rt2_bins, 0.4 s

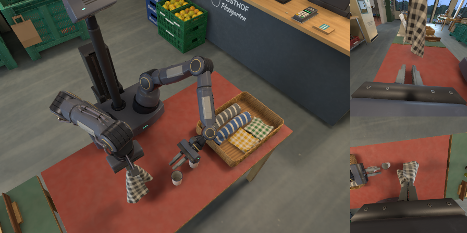R 531 -175 439, 0 0 -100, 0 -100 0, 2. L 532 11 223, 0 -93 -38, -100 0 0, 16. Base. Camera 907 -241 1216, -48 34 -80, 59 81 -1

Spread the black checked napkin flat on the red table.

0 128 128 128 128 128 128 248 128 126 128 128 128 128 219 128 128 128
